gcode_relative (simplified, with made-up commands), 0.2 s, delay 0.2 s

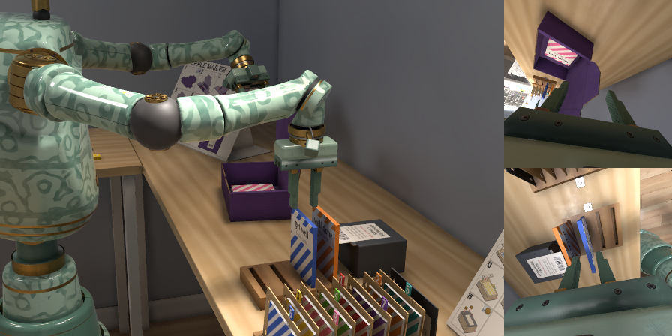R 540 -414 179, 0 1 -100, -100 -4 0, 30. L 615 238 215, 23 -64 -73, 94 33 1, 70. Base. Camera 161 -1582 647, 22 92 -31, 97 -23 1

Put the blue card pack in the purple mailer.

G4 P0
